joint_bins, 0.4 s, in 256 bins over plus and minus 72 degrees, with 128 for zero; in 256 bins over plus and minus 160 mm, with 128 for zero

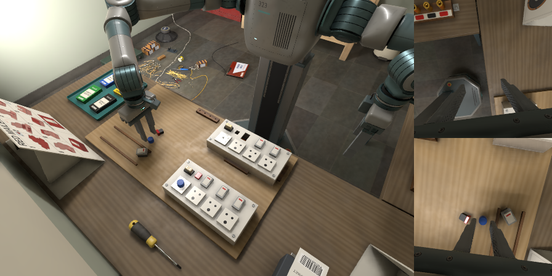R joints 92 35 -102 90 -88 79 -34, 661 -203 58, 0 0 -100, 100 -1 0, 34. L joints 129 85 -120 138 99 -94 -37, 363 417 167, 0 0 -100, 100 0 0, 90. Torso joints 706. Base. Camera 950 320 727, -48 -39 -79, -60 80 -3

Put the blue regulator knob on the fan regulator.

128 128 128 128 128 128 128 69 128 128 128 128 128 128 128 179 128 128 128 128
